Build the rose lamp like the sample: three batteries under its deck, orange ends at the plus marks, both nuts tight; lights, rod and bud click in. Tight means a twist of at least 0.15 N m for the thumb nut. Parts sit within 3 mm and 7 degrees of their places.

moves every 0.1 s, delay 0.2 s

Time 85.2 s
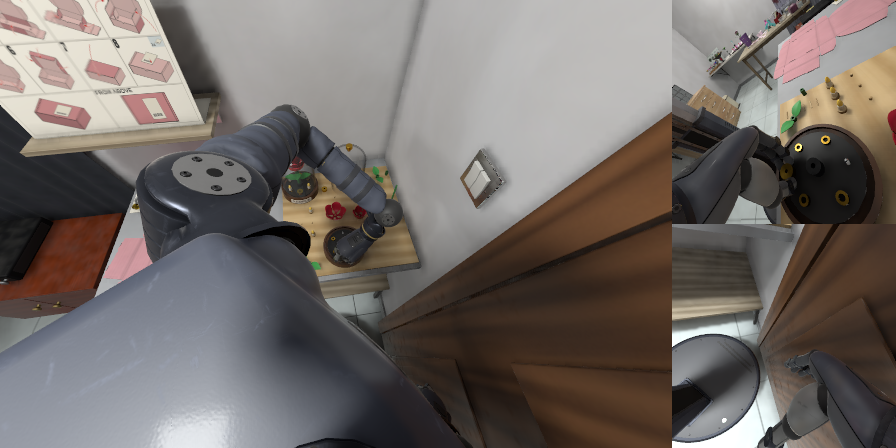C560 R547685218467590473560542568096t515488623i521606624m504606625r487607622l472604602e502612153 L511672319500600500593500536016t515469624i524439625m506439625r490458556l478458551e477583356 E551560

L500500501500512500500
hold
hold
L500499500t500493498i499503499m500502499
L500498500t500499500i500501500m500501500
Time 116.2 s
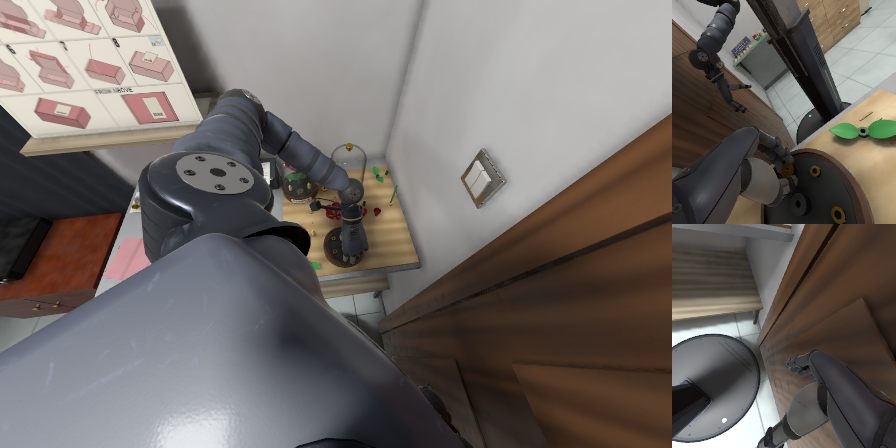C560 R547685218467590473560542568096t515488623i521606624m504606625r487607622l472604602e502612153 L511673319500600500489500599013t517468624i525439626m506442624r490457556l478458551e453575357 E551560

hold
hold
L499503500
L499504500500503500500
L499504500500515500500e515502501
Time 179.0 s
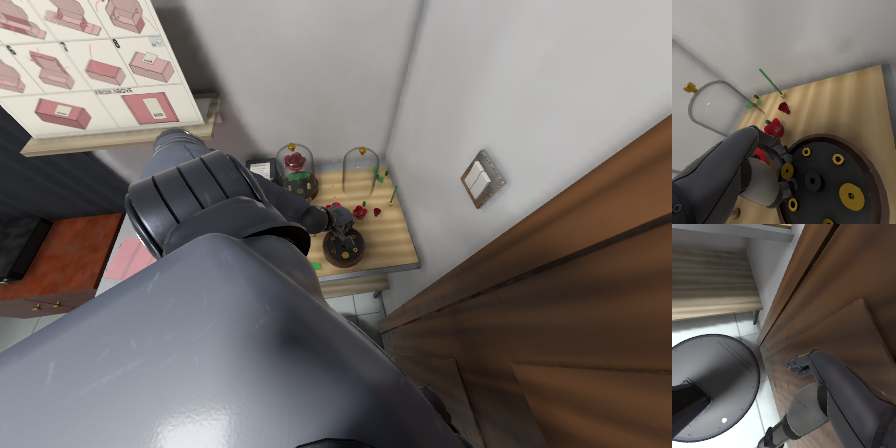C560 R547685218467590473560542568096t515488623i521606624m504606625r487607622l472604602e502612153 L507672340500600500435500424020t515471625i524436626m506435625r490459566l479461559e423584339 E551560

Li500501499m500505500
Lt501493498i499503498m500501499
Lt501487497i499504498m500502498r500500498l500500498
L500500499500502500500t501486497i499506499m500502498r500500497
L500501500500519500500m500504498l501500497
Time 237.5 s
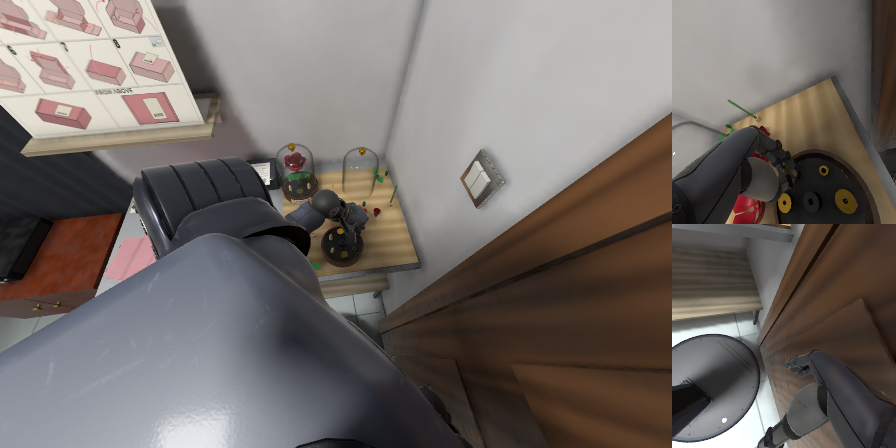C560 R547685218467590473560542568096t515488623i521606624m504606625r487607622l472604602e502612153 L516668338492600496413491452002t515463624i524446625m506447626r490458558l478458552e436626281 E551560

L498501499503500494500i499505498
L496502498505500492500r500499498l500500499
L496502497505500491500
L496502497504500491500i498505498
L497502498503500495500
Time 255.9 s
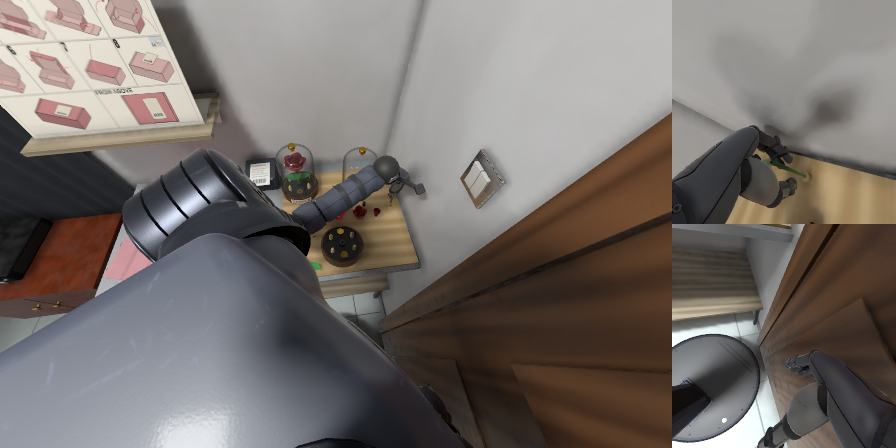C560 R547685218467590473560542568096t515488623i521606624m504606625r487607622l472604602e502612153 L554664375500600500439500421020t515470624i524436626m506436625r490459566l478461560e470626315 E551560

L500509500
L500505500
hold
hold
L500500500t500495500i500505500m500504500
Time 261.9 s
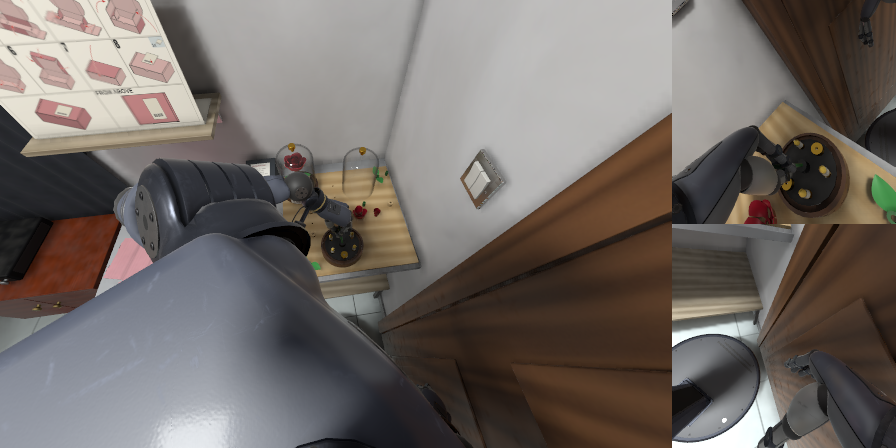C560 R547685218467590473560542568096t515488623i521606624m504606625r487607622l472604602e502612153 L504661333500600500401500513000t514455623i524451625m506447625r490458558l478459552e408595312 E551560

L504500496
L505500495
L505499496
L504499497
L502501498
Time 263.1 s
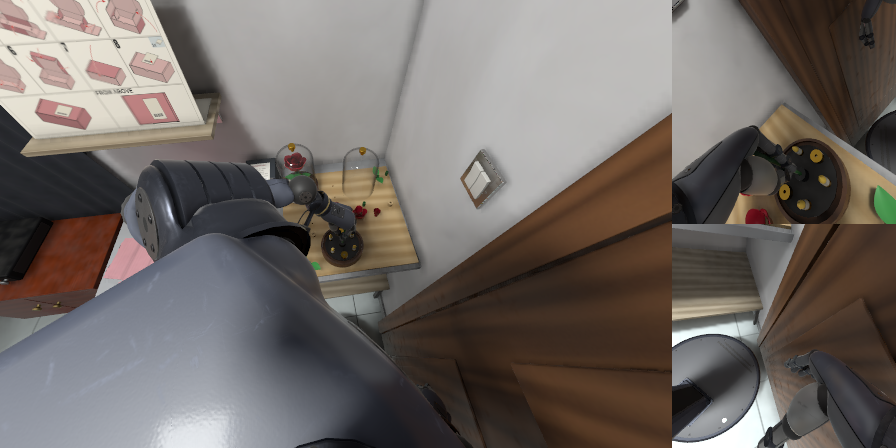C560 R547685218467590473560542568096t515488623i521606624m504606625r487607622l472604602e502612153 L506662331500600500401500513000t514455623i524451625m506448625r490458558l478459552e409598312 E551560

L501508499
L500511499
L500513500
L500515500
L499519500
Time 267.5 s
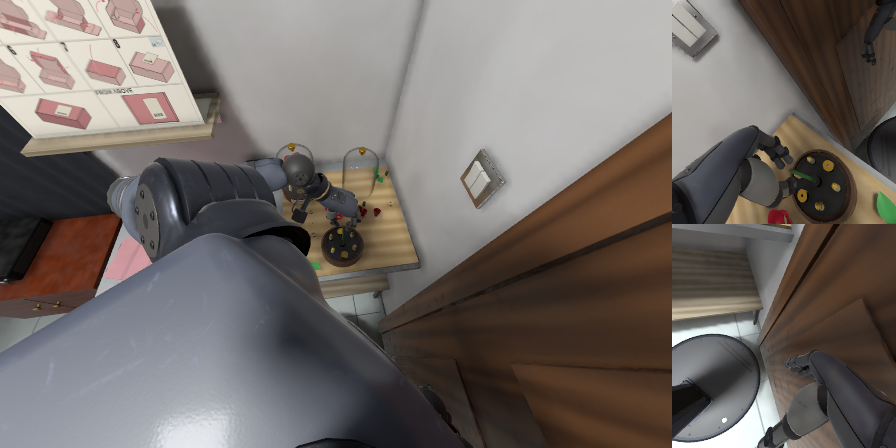C560 R547685218467590473560542568096t515488623i521606624m504606625r487607622l472604602e502612153 L507643331500600500401500513018t515470624i523437625m506437625r490460566l479461559e407591315 E551560

hold
hold
hold
Lt500504502i500493502m500504498
Lt499517503i498479503m499515486
Lt500531501i498466501m499520468
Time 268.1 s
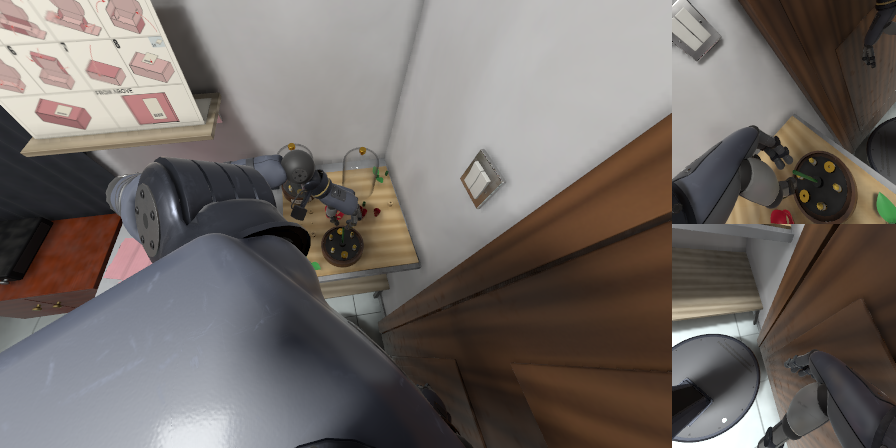C560 R547685218467590473560542568096t515488623i521606624m504606625r487607622l472604602e502612153 L507641331500600500401500513018t515470624i523437625m506437625r490460566l479461559e407590316 E551560

Lt500536498i494466497m500515457
Lt501527496i494478495m501504466
Li494490497m501499482
Lm500499494
Lm500500498
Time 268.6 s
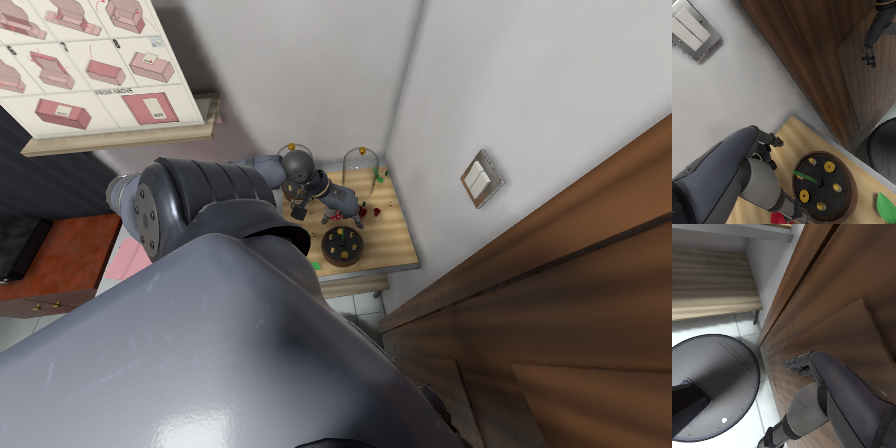C560 R547685218467590473560542568096t515488623i521606624m504606625r487607622l472604602e502612153 L507642331500600500401500513067t515509624i517398625m506457578r490460566l479461559e407590316 E551560

hold
hold
L494498499500497500500t500494501i500506501
L487497498499494500500t500485502i500517502
L476501496499490500500t500484501i500517501
L466506494498486500500t500488500i500513500e480499447
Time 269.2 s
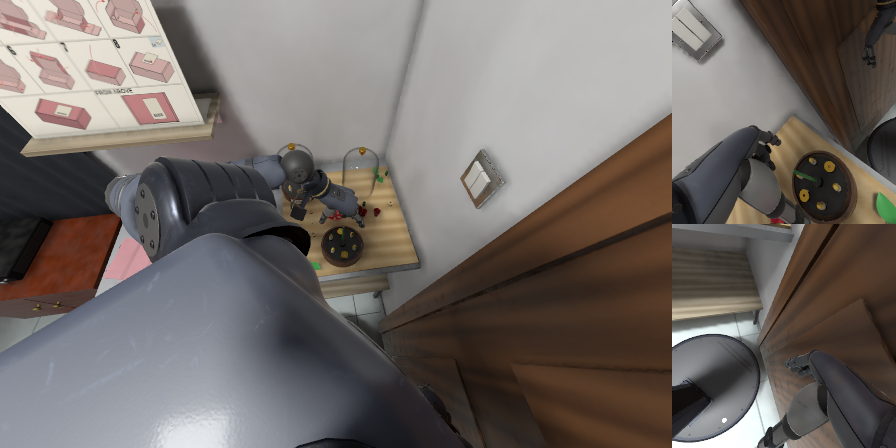C560 R547685218467590473560542568096t515488623i521606624m504606625r487607622l472604602e502612152 L506641330500600500401500511070t515511623i515396624m506456575r490460566l479461559e406590314 E551560

L457513493498482500500t500490500i500512500e485508423
L452518493498479500500t500487500i500513500e497515406
L450523492498478500500t500487500i500512500e511515402
L450527492497478500500t500490500i500512500e522512411
L453531492497478500500t500491500i500511500e523504431
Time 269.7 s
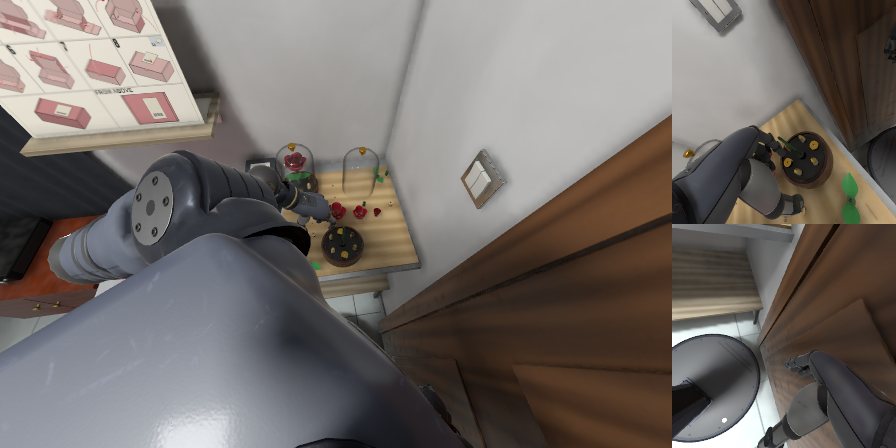C560 R547684218467590473560542568096t515488623i521606624m504606625r487607622l472604602e502612153 L487646328502600496402501482037t515490625i515420625m506456575r490460566l479461559e399593281 E551560

L458534493497478500500t500491500i500505500e518498450
L467535495498480500500t500491500i500505500e512496469
L477533497499484499500t500495498i501508498m500500499r500500499e509499482
L488526498499489499500t500498500i500503500m500499500r499500500
L496518500499494500500t500493498i500506498m500500499
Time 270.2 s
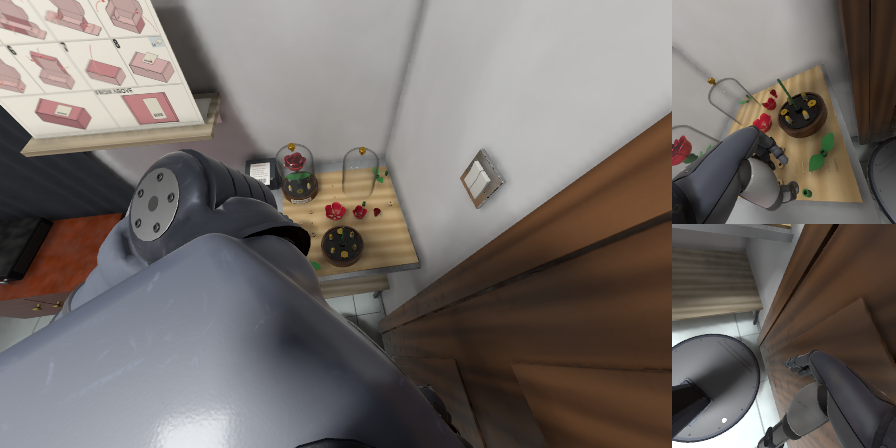C560 R547685218467590473560542568096t515488623i521606624m504606625r487607622l472604602e502612153 L463663324505600493417500444015t515474625i515433625m506457574r490460566l479461559e408594247 E551560

L500509500t501484496i502513496m500500497r500500497l500500498
L500503500500499500500t500499500i500501500m500500501r501500500l500499500
Lt501494498i501506498m500500499r500500499l500500499
Lt499509503i498490503m500500502r500500502l500500501
hold
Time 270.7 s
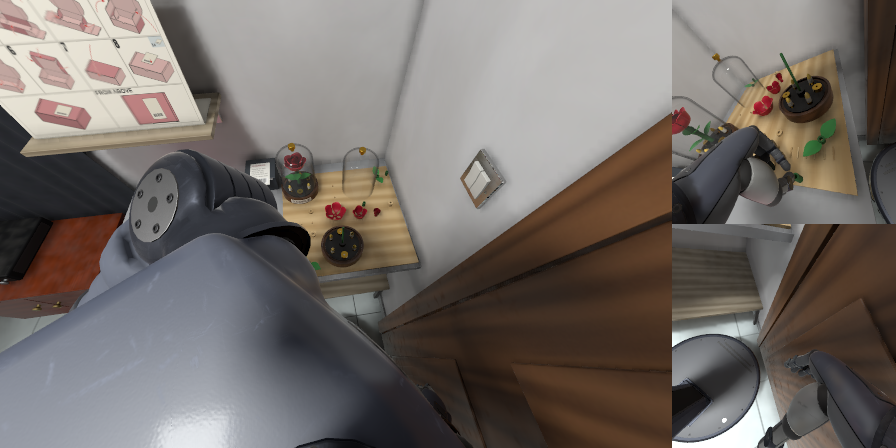C560 R547685218467590473560542568096t515488623i521606624m504606625r487607622l472604602e502612153 L459671323507599492424500435000t516462622i517446622m506456572r490460564l479461558e411596244 E551560

Lt499507502
hold
hold
L500505500
L501510500
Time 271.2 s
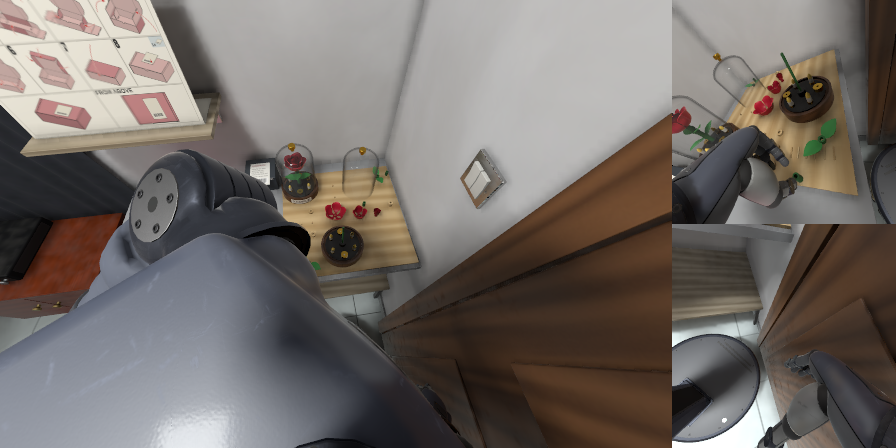C560 R547685218467590473560542568096t515488623i521606624m504606625r487607622l472604602e502612153 L459671324507599492424500435009t515470624i515437625m506456574r490460566l478461559e411596244 E551560

L501512500
L500513500
L500512500
L500510500
L500507500
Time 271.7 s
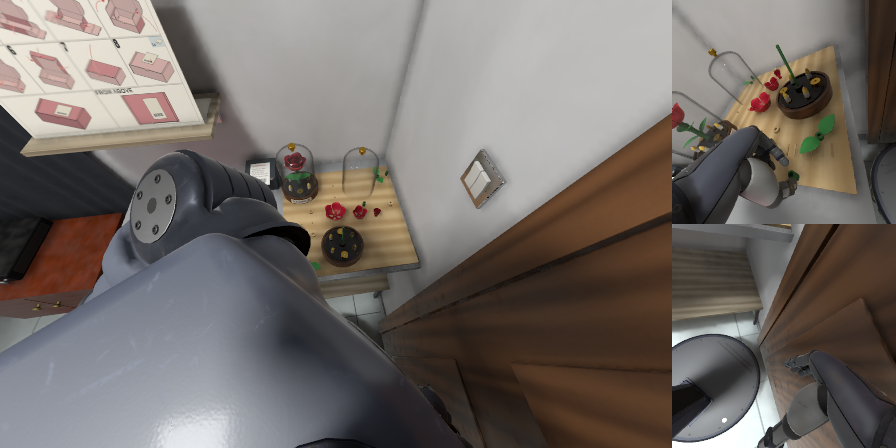C560 R547685218467590473560542568096t515488623i521606624m504606625r487607622l472604602e502612153 L459676323507599492424500435009t515471624i515437625m506456574r490460566l478461559e412598245 E551560

L500504500
hold
hold
L500500500t500495500i500504500
Li500505500
Lt500495500
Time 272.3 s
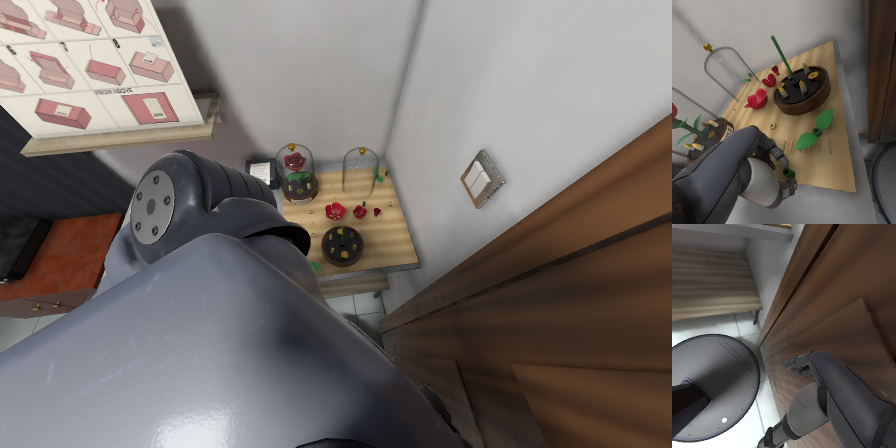C560 R547685218467590473560542568096t515488623i521606624m504606625r487607622l472604602e502612153 L460679323507599492424500435009t515471624i515437625m506456574r490460566l478461559e413599246 E551560

Lt500495500i501505500
Lt500499500i500502500
Lt501496498i501505498m500500499r500500499
Lt501493497i501507497m500500497r500500497l501500497
hold
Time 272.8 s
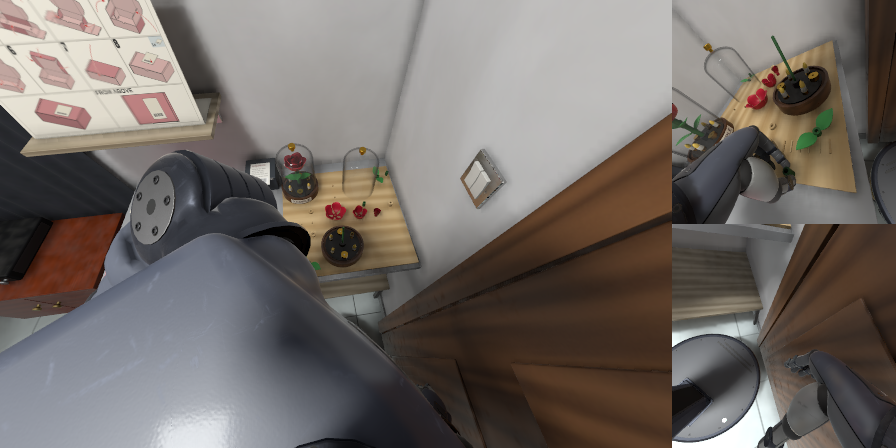C560 R547685218467590473560542568096t515488623i521606624m504606625r487607622l472604602e502612153 L460679323507599492424500435002t515466625i516441626m506456574r490460566l478461559e413599246 E551560

Lt501492498i501506498m500500497r500500497
Lm500500497r500500497l501500498
Lm500500497r500500497l500500498
L500499500m500500497r500500497l500500498
L501492500500501500500
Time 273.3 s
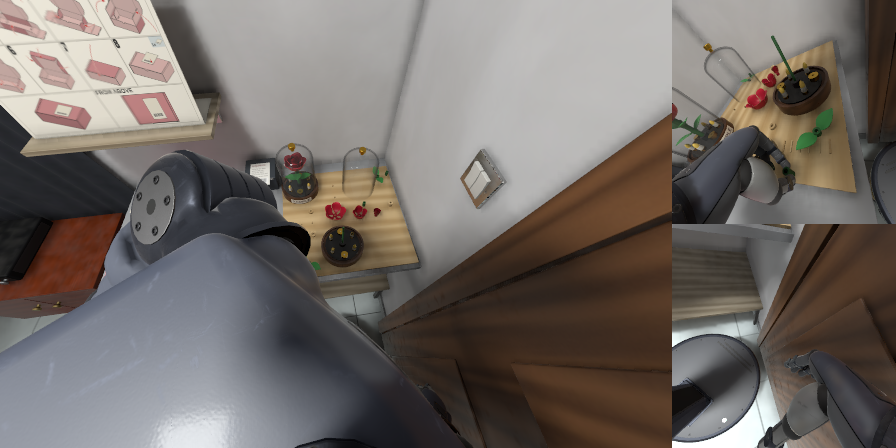C560 R547685218467590473560542568096t515488623i521606624m504606625r487607622l472604602e502612153 L460679323507599492424500435001t515465624i516443625m506456570r490460562l479461556e413599246 E551560

L503484500500503501500m500500497r500499498l500499498
L513476502500508501500
L524469504500514500500
L536464506500519499500m500500498r499499499l500499499e488503530
L543462507499522500500e489508542
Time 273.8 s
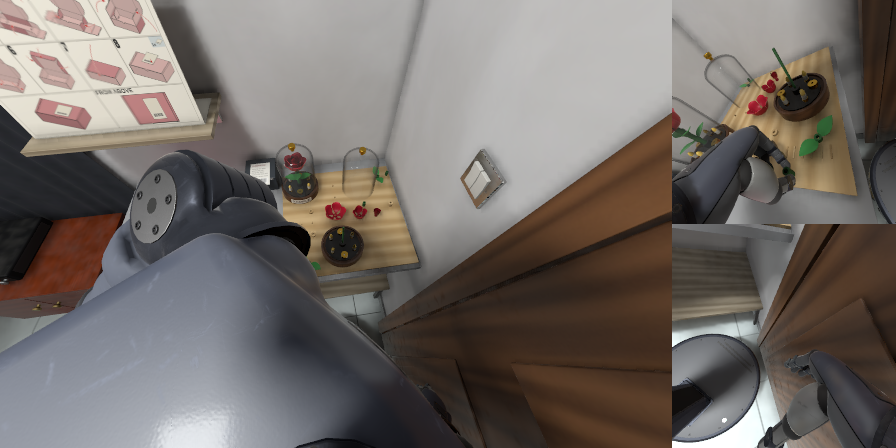C560 R547685218467590473560542568096t515488623i521606624m504606625r487607622l472604602e502612153 L462673324505600492420499440001t515465624i516443625m506456566r490459559l479460553e410598247 E551560

L546462507499523500500e491511554
L547462507500523500500e496513562
L549463507500523499500
L549465507499522500500
L545471506499520500500
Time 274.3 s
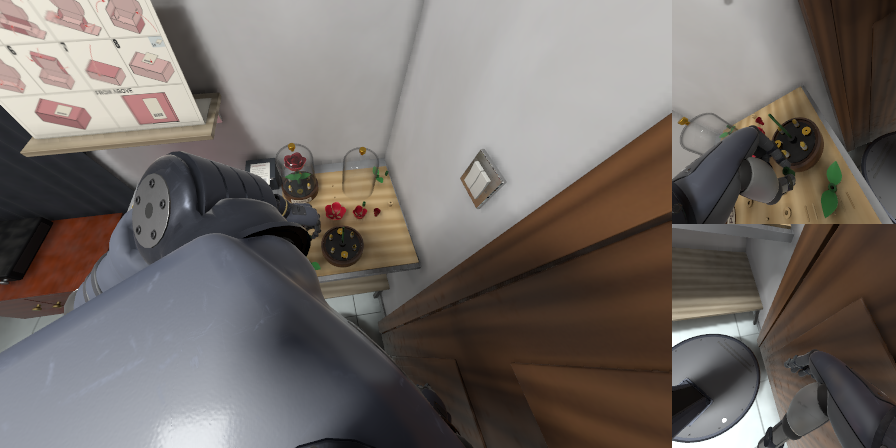C560 R547685218467590473560542568096t515488623i521606624m504606625r487607622l472604602e502612153 L485653327502600490403499476001t515465624i516443625m507456564r490459558l478459552e405602272 E551560

L538478506500517500500
L526491504500512499500
L514501502500507499500
L505504500
hold
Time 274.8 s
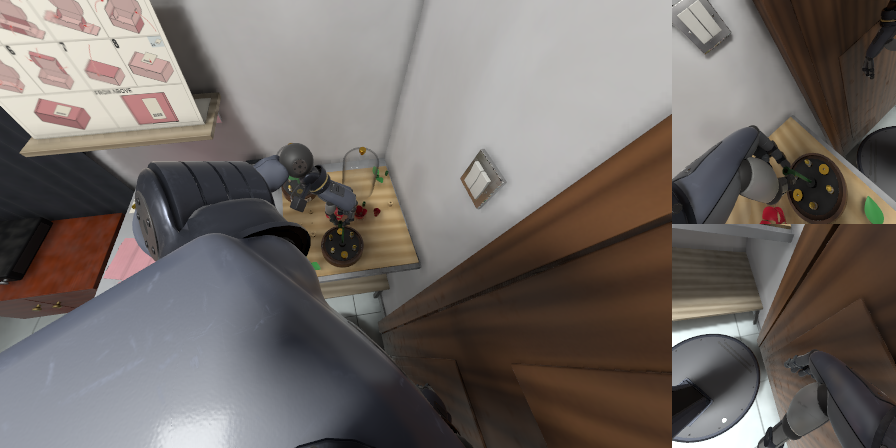C560 R547685218467590473560542568096t515488623i521606624m504606625r487607622l472604602e502612152 L506640330498599490401499510001t515465624i516442625m507456564r490459558l478459552e413606306 E551560

hold
hold
hold
hold
hold
L501500500
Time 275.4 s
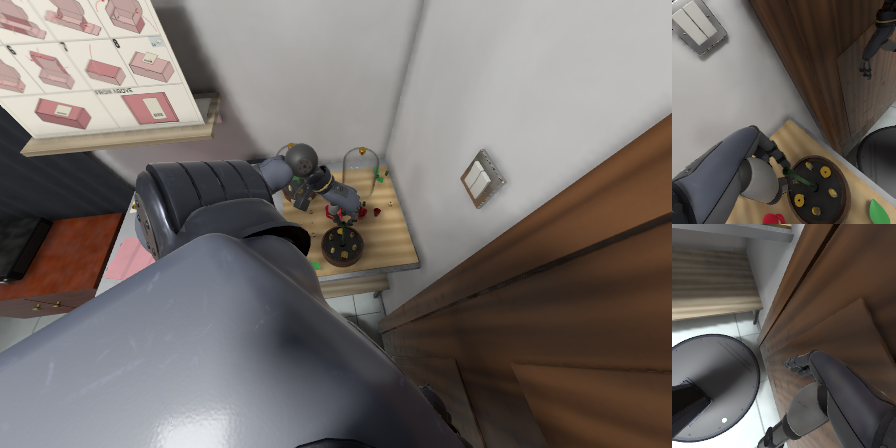C560 R547685218467590473560542568096t515488623i521606624m504606625r487607622l472604602e502612153 L507641330498599490401500513001t515465624i516442625m507456564r490459558l478459552e415606307 E551560

L501501500499501499500t503493498r500499499
L500502500
L500504500500500500500
L500504499
L500503499
L500503500
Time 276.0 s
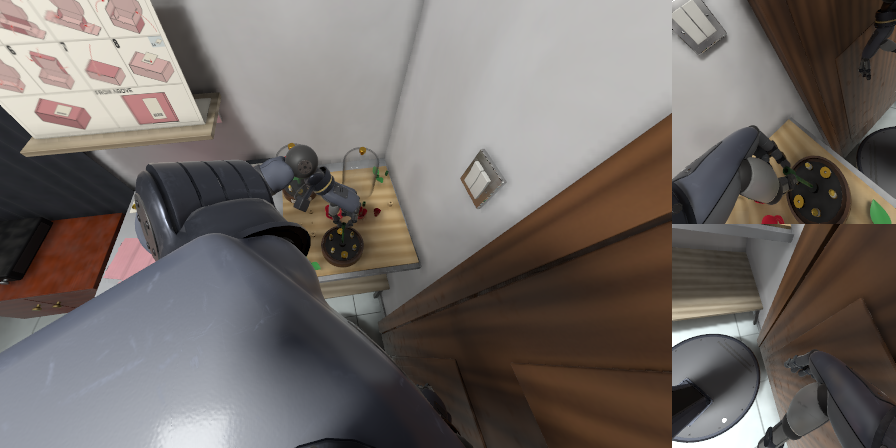C560 R547685218467590473560542568096t515488623i521606624m504606625r487607622l472604602e502612153 L508642330499599489401500513001t516465624i516443625m507456564r490458557l478459552e415606307 E551560

L500505500
L500509500
L500515500t500493498
L500522500
L500527499
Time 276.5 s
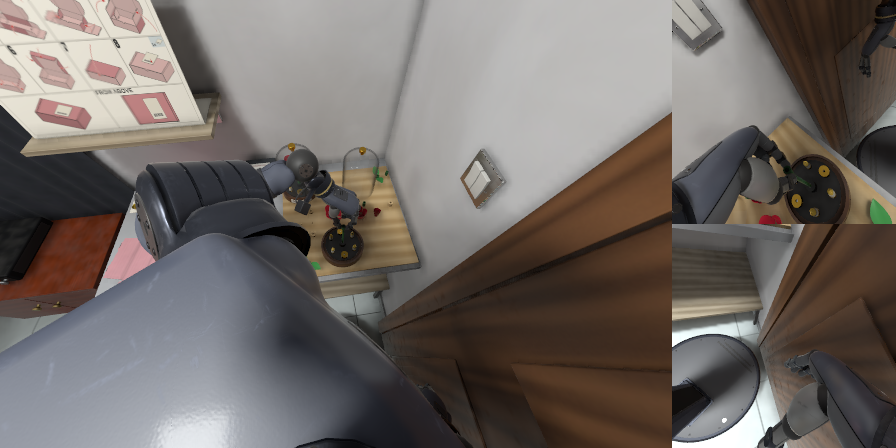C560 R547685218467590473560542568096t515488623i521606624m504606625r487607622l472604602e502612153 L508645330499599490401500513001t517465624i516443625m507456564r490458557l478459552e415607306 E551560

L500531499e505509489
L500532499
L500529499
L500525499
L500518499
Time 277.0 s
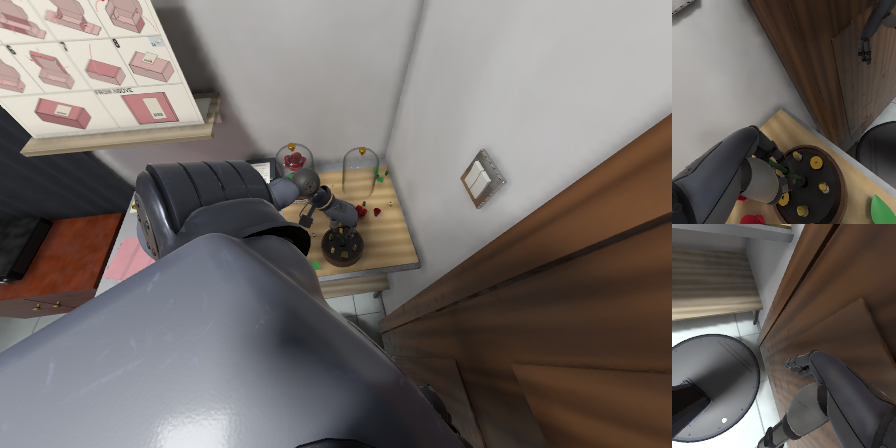C560 R547684218467590473560542568096t515488623i521606624m504606625r487607622l472604602e502612153 L508661330499599489401500513001t515465624i516443625m507456564r490458557l478459552e417611302 E551560

L500512499
L500506499
hold
hold
Lt502495499i501504499
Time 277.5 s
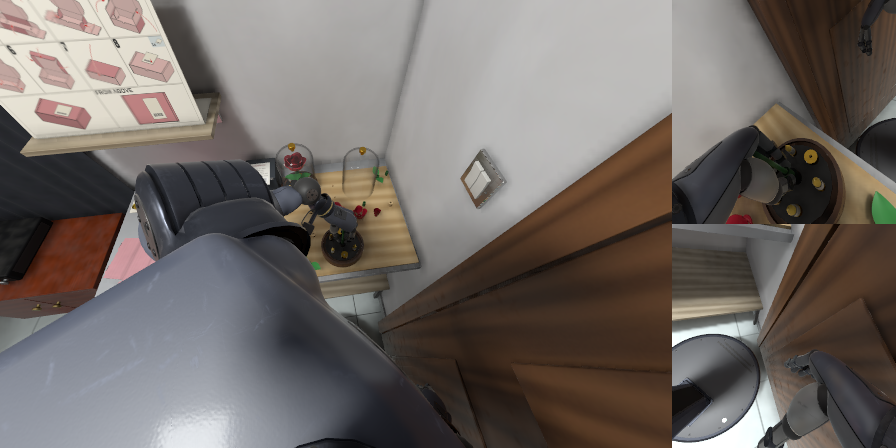C560 R547685218467590473560542568096t515488623i521606624m504606625r487607622l472604602e502612153 L508668330499599490401500513001t515465624i516443625m507456564r490458557l478459552e418612300 E551560

Lt500498500i500501500
Lt500501500i500499500
Lt500502500i499498500
Li500497500
Lt501501500i500498500
Lt500501500m500500501r500500501l500500501
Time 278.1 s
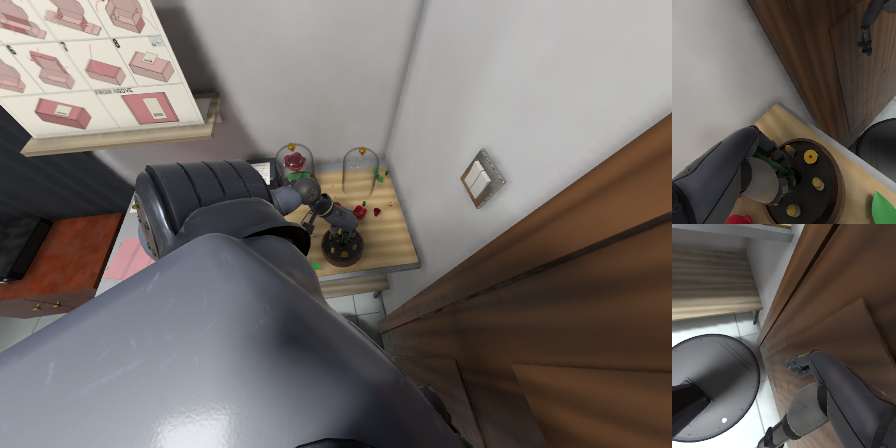C560 R547685218467590473560542568096t515488623i521606624m504606625r487607622l472604602e502612153 L508668330499599490401500513004t514467624i516441625m507456564r490458557l478459552e418612300 E551560

Lt500501500i499499500m500500502r500500502
Lt500501500i499498500m500503504r500503504l501503503
Lt500501500m500501506r500502506l501503504
Lm500500505
Lm500499504
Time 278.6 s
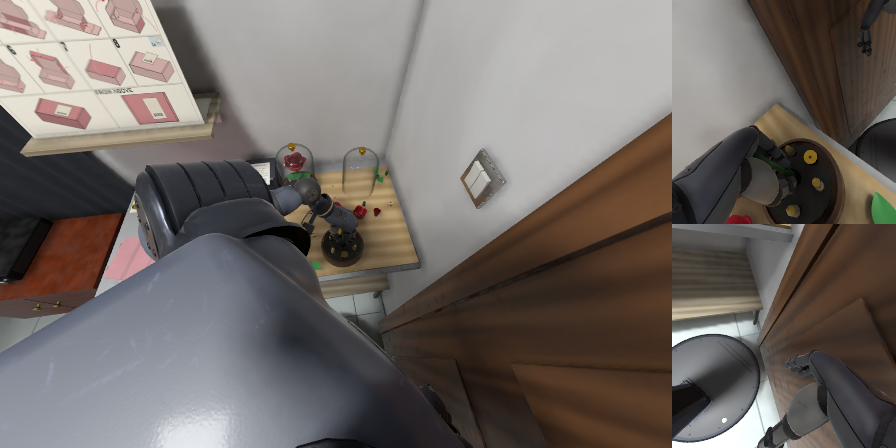C560 R547685218467590473560542568096t515488623i521606624m504606625r487607622l472604602e502612153 L508668330499599489401500513006t515468624i515439625m507457566r490459559l478460553e418612300 E551560

Lm500499503r500500502l501500502
L500500500r500500502
L500493500m500500502
L500482500l500499501
L500468501
